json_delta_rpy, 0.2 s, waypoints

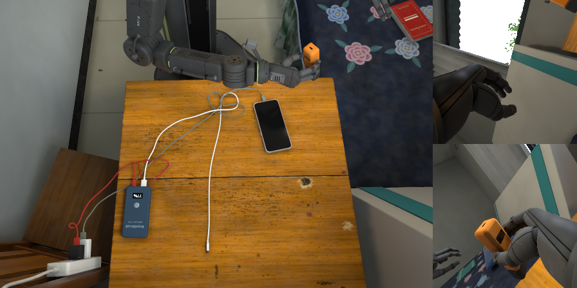R 414 -17 825, 17 98 -6, 97 -16 20, 30, tips 13 17 105, 19 59 105, 6 59 105, -9 36 48, -18 35 44. L 459 240 826, 86 -7 -50, -35 63 -69, 21, tips 12 -23 105, 20 -56 105, 5 -56 105, -8 -34 56, -18 -33 51. Base. Camera 598 -536 1551, -24 23 -94, 69 72 0

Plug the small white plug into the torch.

{"right": {"position": {"x": -0.7, "y": 0.4, "z": 0.2}, "rotation": {"roll": -0.4, "pitch": -0.1, "yaw": 0.2}, "grip": 0.18, "thumb": {"thumb_x": 1.1, "thumb_y": 14.9, "thumb_z": -3.2}, "index": {"index_x": -0.1, "index_y": -6.1, "index_z": -1.0}, "middle": {"middle_x": -0.5, "middle_y": -7.8, "middle_z": -1.8}, "ring": {"ring_x": 0.7, "ring_y": 0.2, "ring_z": -0.1}, "little": {"little_x": 0.0, "little_y": 0.0, "little_z": -0.9}}, "left": {"position": {"x": 0.3, "y": -0.6, "z": 0.3}, "thumb": {"thumb_x": 0.1, "thumb_y": 0.2, "thumb_z": 0.0}, "index": {"index_x": 0.0, "index_y": -0.1, "index_z": 0.0}, "middle": {"middle_x": -0.1, "middle_y": 0.5, "middle_z": 0.3}, "ring": {"ring_x": -0.6, "ring_y": -0.3, "ring_z": -0.9}, "little": {"little_x": 0.5, "little_y": 0.0, "little_z": 0.0}}, "base": {"forward": 0.5, "left": -2.3, "turn_left": -6.0}}
